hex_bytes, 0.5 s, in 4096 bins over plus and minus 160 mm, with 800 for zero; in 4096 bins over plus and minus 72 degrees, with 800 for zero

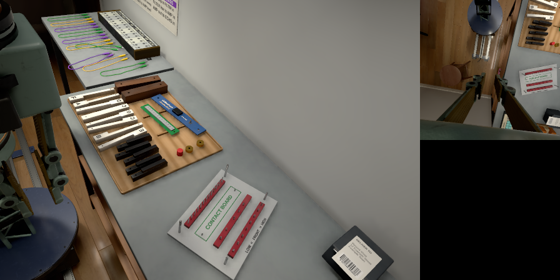R -208 373 246, 0 100 0, 79 0 62, 29. Base. Camera 732, 9 69 72, 99 -13 0

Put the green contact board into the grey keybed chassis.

800800800800800800D52A8D791990
